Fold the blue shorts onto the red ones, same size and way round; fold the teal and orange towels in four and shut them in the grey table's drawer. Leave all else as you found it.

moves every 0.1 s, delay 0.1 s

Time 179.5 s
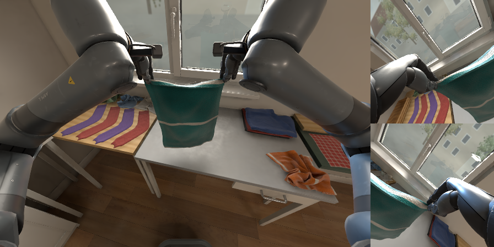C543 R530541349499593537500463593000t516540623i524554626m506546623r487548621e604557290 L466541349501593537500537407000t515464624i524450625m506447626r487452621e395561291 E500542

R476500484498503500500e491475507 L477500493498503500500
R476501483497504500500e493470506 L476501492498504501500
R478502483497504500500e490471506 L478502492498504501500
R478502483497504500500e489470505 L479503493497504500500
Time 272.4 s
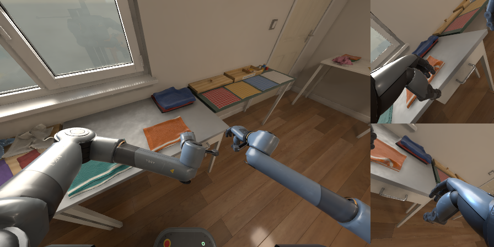C545 R558633349496598521484479597045t517516624i526577625m506577625r485577621e616592247 L503633341497598521516521404045t517484624i526423625m506423625r485423621e416578300 E500545

B480502433
B482501439
R499500501 L499500500 B484501447
B486501455
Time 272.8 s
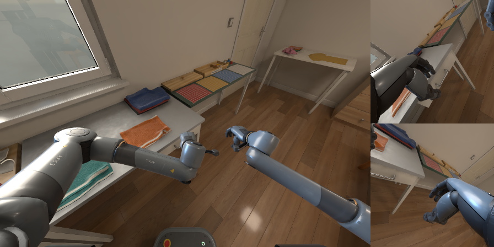C545 R558633349496598521484479596045t517516624i526577625m506577625r485577621e617592243 L503633341497598521516521404045t517484624i526423625m506423625r485423621e418579301 E500545

B489501465
R499500501 L498500500 B493501476
R498500501 B497501488
L498501502
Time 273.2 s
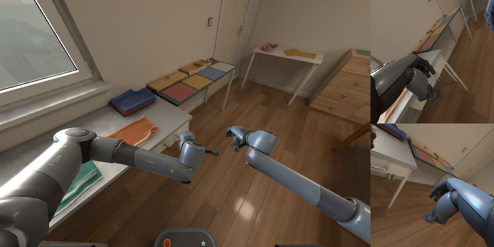C545 R558633350496598521484479596045t517516624i526577625m506577625r485577621e617592244 L502633341497598521516521404045t517484624i526423625m506423625r485423621e418579301 E500545

hold
R499500501500499500500
hold
hold
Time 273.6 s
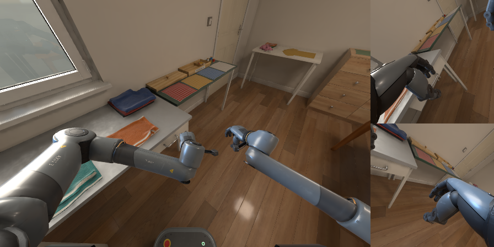C545 R558633350496598521484479596045t517516624i526577625m506577625r485577621e617592243 L502633341497598521516521404045t517484624i526423625m506423625r485423621e418578301 E500545

hold
hold
R497500501501499500500t500505500i500496500m500497500r500496500 L492498505t500502500i500497500m500497500r500497500
R493501501502498500500t500507500i499494500m500495500r500494500 L482496511500501500500t500508500i501492500m500492500r499491500
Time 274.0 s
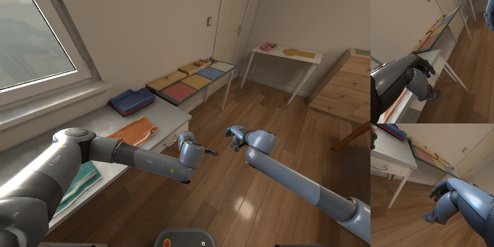C545 R558633350496598521483479596044t517516624i526577625m506577625r485577621e617592243 L502633341497598521516521404045t517484624i526423625m506423625r485423621e418578301 E500545

R488501501502497501500m500495500 L471495517500503500500t500513500i501487500m500487500r499486500
R485502502503496501500t500505500i499494500m500495500r501494500 L464494521500503500500t500515500i501485500m500485500r499485500e466482488
R484502503504496501500t500504500i500495500m500495500 L460493521500503500500i501490500e466480485
R484503503504496501500t500502500i500498500m500499500 L459493519500503500500e466480482
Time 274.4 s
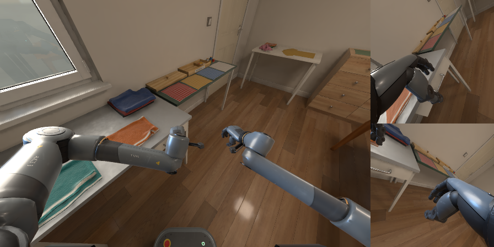C545 R552634351494597525479475594030t517524624i526570625m506571625r485569621e616594244 L489631349498598521512521403073t517498624i528408625m506408625r483408621e407573297 E500545

R484503503503495501500t500509498i500495499m500498499 L458493517500503500500
R482504503503495501500t500503499i500497499m500499500 L457493515500503500500
R482504503504495501500t500508498i500494499m500497500 L456494513499503500500
R482504502504495501500t500498500i500501500m500501500 L456495512499503500500
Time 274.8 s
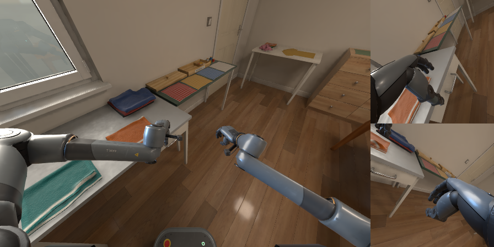C545 R546635352491595528473470592021t517530623i525566624m506569624r486568621e612599245 L472628355498598521508521403080t517501624i528406625m506405625r483405621e392565288 E500545

R482504502504495501500t500496501m500499500 L457496510500503500500e478480475
R482505503504495501500t500495501 L456496507500504500500
R481506503504495502500 L455497504500505500500
R480506503505495502500 L454498502500506500500
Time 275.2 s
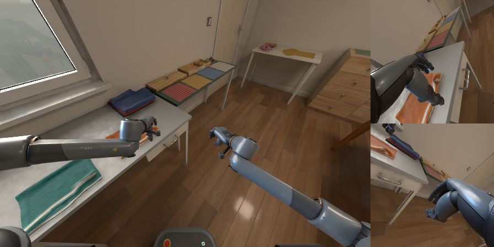C545 R536638354487593534466464587024t517527623i525566624m506567624r486568621e609603247 L450625359500598520502520402080t517501624i528406625m506405625r483405621e382557276 E500545

R480506503505494502500 L454498500500506500500
R481506503504494503500 L454499497500507500500
R483506503504495503500 L455499495500507500500
R483506503504496502500 L455499493500507500500
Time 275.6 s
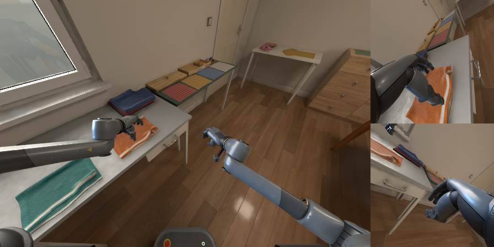C545 R528640355480590539460457581024t517526623i525566624m506567624r486568621e604608248 L429625359502598521491521403080t517501624i528406625m506405625r483405621e375549261 E500545

R483506503504496502500 L455499491500507499500
R483507503504495502500 L455499489500506499500
R483507503504495502500 L456500486500506500500
R483507503504495502500 L460500485499507500500
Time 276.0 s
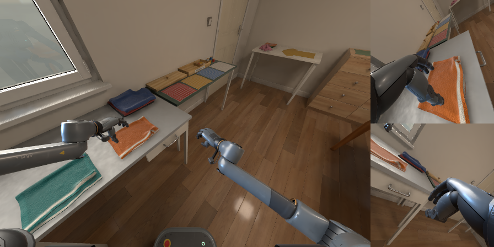C545 R521643357476587542457451576024t517526623i525566624m506567624r486568621e599612249 L412624355504598521482521404080t517501624i528406625m506405625r483405621e373542249 E500545

R488505502503497502500 L471500487499505500500
R493503501502498501500 L483500491500503500500
R495503501501498501500 L489501492500502500500
R495503501501499501500 L489500493500502500500
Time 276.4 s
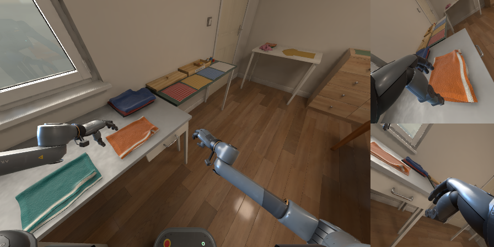C545 R515645358471585545454447571024t517526623i525566624m506567624r486568621e595615249 L398624349505598520474520406080t517501624i528406625m506405625r483405621e373538242 E500545

R495502501501499501500 L488500493e499499493
R495501501501498501500 L488500492500501499500e500498492
R495502501501498501500 L487501490500502499500e501494493
R493504501502498501500 L485500488501503500500e504487495
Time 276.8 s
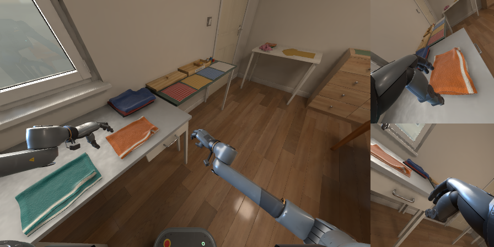C545 R513646358469584545453445569024t517526623i525566624m506567624r486568621e594615250 L393624346506598519472520406080t517501624i528406625m506405625r483405621e373537239 E500545

R491504501502498501500 L484500485501504500500e505484496
R490504501502498501500 L483500484500504500500e506484498
R489505502502497502500 L480501481499505500500e506485498
R486506503502496502500 L475502475500506500500
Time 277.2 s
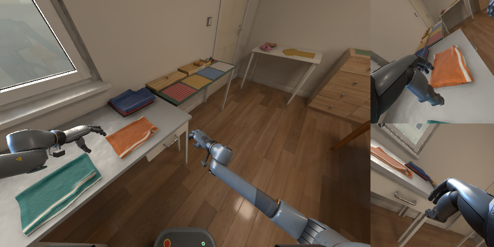C545 R508648359466582547452442566024t517526623i525566624m506567624r486568621e590617250 L386624339508598520466521408080t517501624i528406625m506405625r483405621e375531237 E500545

R484508503503495503500 L469502469500507500500
R484509503504495503500 L468503466499508500500
R483508503504496503500 L469504465499508500500
R484508503503496503500 L470505466500508500500
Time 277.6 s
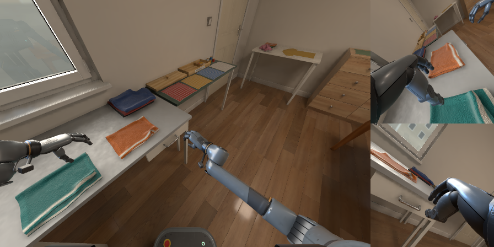C545 R501651360459578548450437559024t517526623i525566624m506567624r486568621e586619252 L373625326509598519455521413080t517501624i528406625m506405625r483405621e378524237 E500545

R485509503503496503500 L471505465500508500500
R485509503503496503500 L473505463499508499500
R485508503503496502500 L475505464499507499500
R487507502502496502500 L478505466499506500500
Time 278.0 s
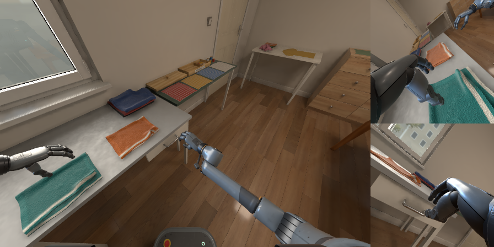C545 R494655362453574549449432553024t517526623i525566624m506567624r486568621e579622254 L361627310512598517445521419080t517501624i528406625m506405625r483405621e378523236 E500545

R489507502502496502500 L482505470500506500500
R492505502502497502500 L487504476500505500500
R495503501 L492502484
L496500492499501500500
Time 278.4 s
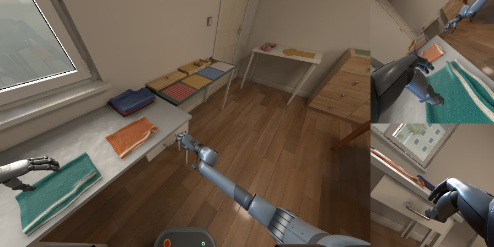C545 R490657362448571548448429548024t517526623i525566624m506567624r486568621e575622258 L354629298513598517439521424080t517501624i528406625m506405625r483405621e378525236 E500545

L499500498
hold
hold
hold
R500500500
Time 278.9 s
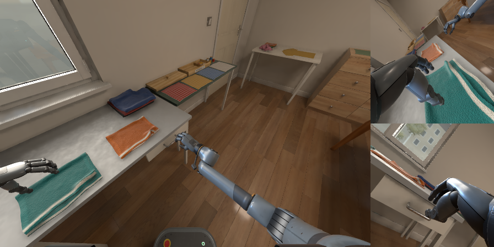C545 R489658362448571548448429549024t517526623i525566624m506567624r486568621e575622258 L353629297513598516438520424080t517501624i528406625m506405625r483405621e377525236 E500545

R500500501
R499500501
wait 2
E501500
E512503
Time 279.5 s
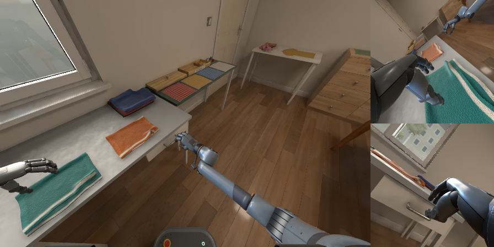C545 R489658363448571548448429549024t517526623i525566624m506567624r486568621e574622258 L353629297513598516438520424080t517501624i528406625m506405625r483405621e378525236 E500545

E537508
E564514
E579518
E572516
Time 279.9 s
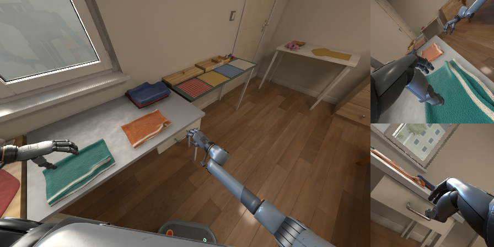C547 R506657363455571554455429555024t517526623i525566624m506567624r486568621e577622248 L363628315515598514429520432080t517501624i528406625m506405625r483405621e379524251 E507547

E547511
hold
hold
hold
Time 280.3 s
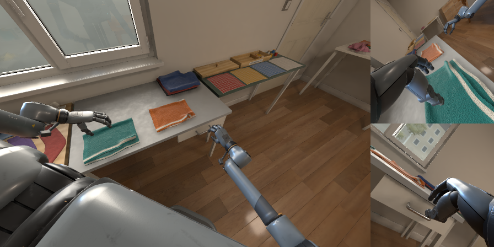C550 R539656358470571564470429564024t517526623i525566624m506567624r486568621e580620229 L388627346518598510415520452080t517501624i528406625m506405625r483405621e389523281 E521550

hold
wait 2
R499504504501499500500
R496510510
R494516516501499500500
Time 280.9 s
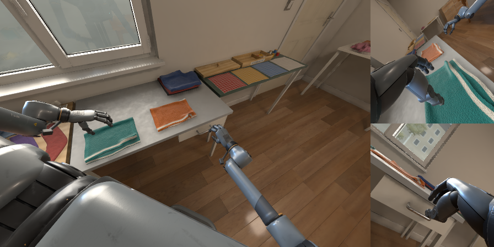C550 R540656358470570564470429564024t517526623i525566624m506567624r486568621e579620229 L389627347518598510414520452080t517501624i528406625m506405625r483405621e389523282 E522550

R492519519501499501500
R493519519501499501500
R494517517502499500500
R495513513
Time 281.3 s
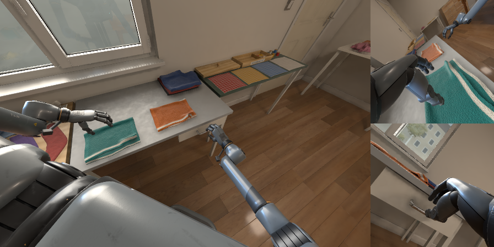C550 R537664366468569565470428562024t517526623i525566624m506567624r486568621e573620239 L390627347518598510414520452080t517501624i528406625m506405625r483405621e389523281 E522550

R496509509
R498505505500500500500
hold
hold
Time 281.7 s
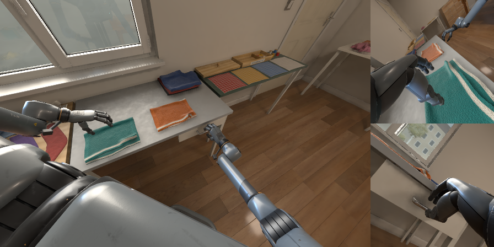C550 R535669370468568566469427561024t517526623i525566624m506567624r486568621e568618246 L390627347518598510414520452080t517501624i528406625m506405625r483405621e389523281 E522550

hold
hold
R499502502
R499504503
R498503504
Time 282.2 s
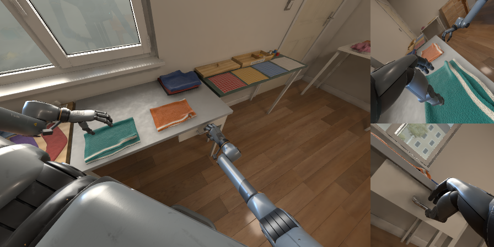C550 R535669371468568566469427561024t517526623i525566624m506567624r486568621e567618247 L389627347518598510414520452080t517501624i528406625m506405625r483405621e389523282 E522550

R498504504
R498504504
R498503503
R498503503
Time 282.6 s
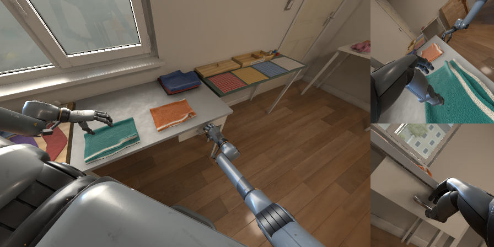C550 R534671372468568566469427561024t517526623i525566624m506567624r486568621e565617250 L390627347518598510414520452080t517501624i528406625m506405625r483405621e389523282 E522550

R499504503
R498504504
R498503504
R498503503
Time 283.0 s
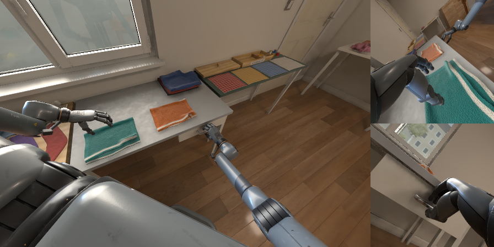C550 R533673374468568566469427561024t517526623i525566624m506567624r486568621e562616253 L389627347518598510414520452080t517501624i528406625m506405625r483405621e389523282 E522550

R499503502
hold
R499500501
hold
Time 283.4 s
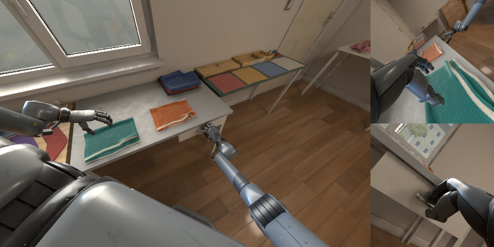C550 R533674375468568566470427561024t517526623i525566624m506566624r486568621e561615255 L389627347518598510414520452080t517501624i528406625m506405625r483405621e389523282 E522550

R499500501499500500500t500501500m500500501r500498500
Rt500505500i500496500m500496500r501494500
Rm500495500
Rm500495500r501494500 L499500500
R500500500t500504500i500496500m500495500r501494500
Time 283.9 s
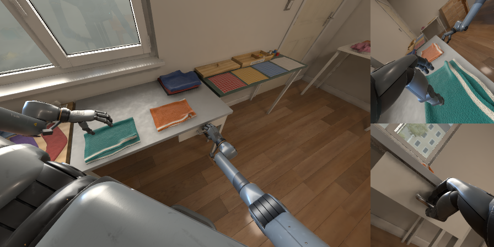C550 R532674375467568566470427561017t517530623i525564624m506563624r486563621e561614255 L389627347518598510414520452080t517501624i528406625m506405625r483405621e389523282 E522550

Rt500499500i500496500m500495500r501494500
R501500499i500496500m500495500r501494499 L501500500
Ri500496500m500495500r501494499
Ri500496500m500495500r500499499
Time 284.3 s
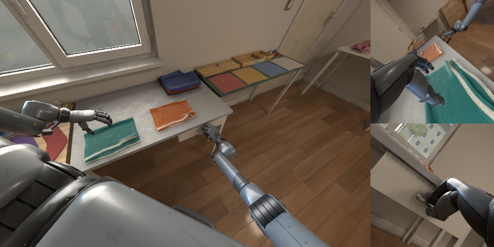C550 R532674375468568565470427561012t517530624i525559624m506557625r487556621e561615255 L389627347518598510414520452080t517501624i528406625m506405625r483405621e389523282 E522550

Ri500496500m500495500
Ri500496500m500499499
Ri500496500m500500499
Rt501511497i500496498m500495497
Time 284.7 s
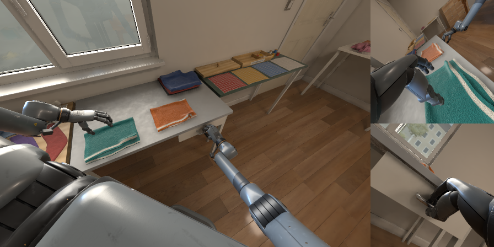C550 R532674375468568565469427561009t517529623i524555625m506554626r487556621e561614255 L390627347518598510414520452080t517501624i528406625m506405625r483405621e389523281 E522550

Rt503526491i499488494m500490496r500497499
Rt505538482i498481489m500486493r500495498
Rt505537481i498480489m500486492r501494497
Ri498479489m500486492r501493497
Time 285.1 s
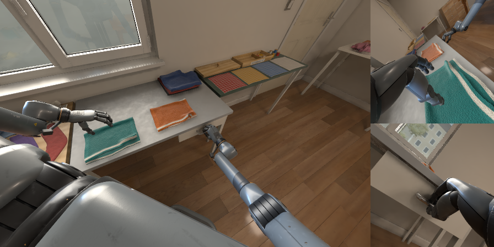C550 R532674375468569565469427561003t517534622i524553624m506553625r487556621e561614255 L390627347518598510414520452080t517501624i528406625m506405625r483405621e389523281 E522550

Rt506533483m500486493
hold
hold
hold
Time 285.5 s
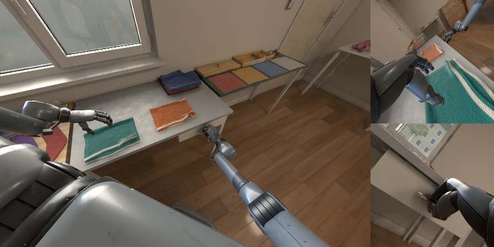C551 R532675375468569565469428562000t516538621i524551623m506549624r487555620e560614255 L389627347518598509414520452080t517501624i528406625m506405625r483405621e389523281 E522550

hold
hold
R502494498
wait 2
Rt506533482i498481490m500489493r500495498
R503494496
R504494494
R505494492
R506494491
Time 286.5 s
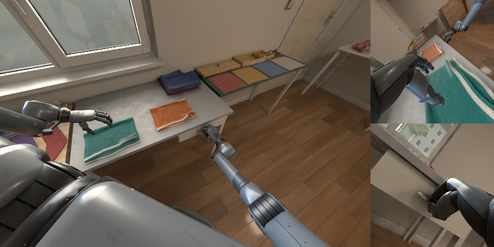C551 R532675374468569565469428562000t516538621i524552623m506549624r487556621e561614254 L390627347518598509414520452080t517501624i528406625m506405625r483405621e389523280 E522550

R505494491
R505494492
R505494492
R506494491
